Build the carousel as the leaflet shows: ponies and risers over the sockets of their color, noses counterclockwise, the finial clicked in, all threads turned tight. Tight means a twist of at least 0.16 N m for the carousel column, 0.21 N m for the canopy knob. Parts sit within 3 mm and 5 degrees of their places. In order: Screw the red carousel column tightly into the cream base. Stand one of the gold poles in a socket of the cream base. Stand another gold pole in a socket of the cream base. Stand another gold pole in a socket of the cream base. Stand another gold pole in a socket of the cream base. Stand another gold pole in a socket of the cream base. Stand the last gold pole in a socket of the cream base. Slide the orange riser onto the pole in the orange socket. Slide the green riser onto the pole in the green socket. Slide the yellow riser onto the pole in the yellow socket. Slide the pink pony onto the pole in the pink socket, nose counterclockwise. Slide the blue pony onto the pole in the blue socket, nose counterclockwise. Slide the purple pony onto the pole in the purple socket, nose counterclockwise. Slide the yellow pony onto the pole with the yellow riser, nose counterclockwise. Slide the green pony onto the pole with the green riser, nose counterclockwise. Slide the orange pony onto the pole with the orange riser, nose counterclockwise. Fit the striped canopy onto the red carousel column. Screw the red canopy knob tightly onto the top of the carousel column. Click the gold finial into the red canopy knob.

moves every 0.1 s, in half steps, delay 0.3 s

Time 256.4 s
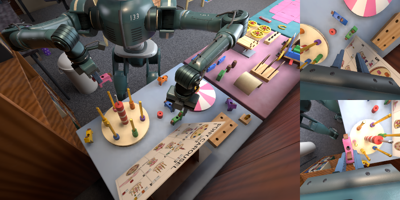C555 R440621361514598511562500422022e367585387 L526643333501600500589500454036e575579388

R500502500
hold
hold
hold
R506504492
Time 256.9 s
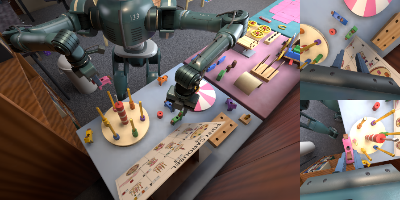C555 R440624361513599511563500422022e366587387 L526643333501600500589500454036e575579388

R510512483e513496492
R515520474
R516524472499502502500
R513526480
R507524490
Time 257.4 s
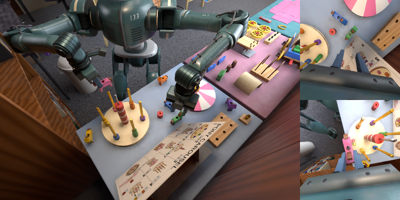C555 R442626358513599511563500422022e368586386 L526643333501600500589500454036e575579388

R502520497
R500514500
R500510500
R500510500
